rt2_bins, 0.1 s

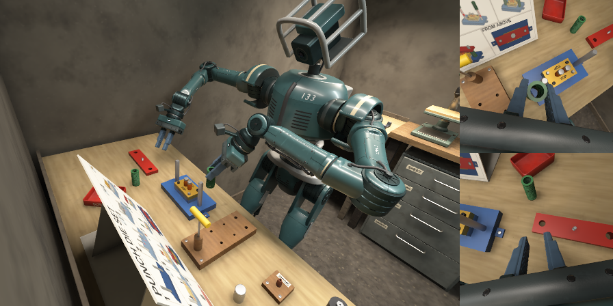R 454 -331 100, 57 25 -78, 40 -91 1, 25. L 460 9 179, 44 -39 -81, -66 -75 1, 27. Base. Camera 832 463 594, -60 -62 -50, -76 64 11

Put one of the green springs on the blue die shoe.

0 128 128 128 128 128 128 198 130 120 128 128 127 130 254 128 128 128
